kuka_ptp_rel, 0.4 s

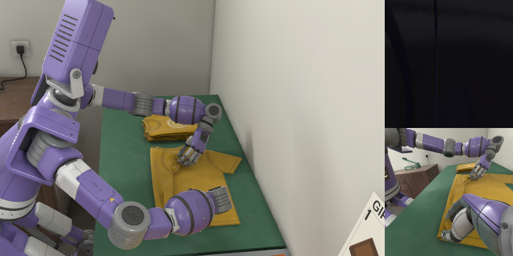R joints 93 46 -70 79 121 -93 -41, 417 -170 35, -67 0 -74, 6 100 -6, 29, tips 15 25 124, 21 69 125, 4 69 125, -12 70 122. L joints 95 25 -54 43 105 -111 -55, 495 162 36, -67 0 -74, -1 100 0, 27, tips 15 -26 125, 21 -68 125, 4 -68 126, -12 -68 122. Torso joints 339. Base. Camera 304 -1241 985, 14 86 -50, 99 -14 4

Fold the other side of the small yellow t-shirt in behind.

R: PTP_REL {A1 0.42, A2 -0.41, A3 0.12, A4 -1.12, A5 0.03, A6 -0.70, A7 -0.32}
R: GRIP(36.3)
R: SET_middle({middle_x 0.0, middle_y 1.0, middle_z 0.0})
L: PTP_REL {A1 0.66, A2 -0.35, A3 -0.08, A4 -0.91, A5 -0.38, A6 -0.11, A7 -0.50}
L: GRIP(35.3)
L: SET_index({index_x 0.0, index_y -1.1, index_z 0.0})
L: SET_middle({middle_x 0.0, middle_y -1.2, middle_z 0.0})
L: SET_ring({ring_x 0.0, ring_y -1.1, ring_z 0.1})
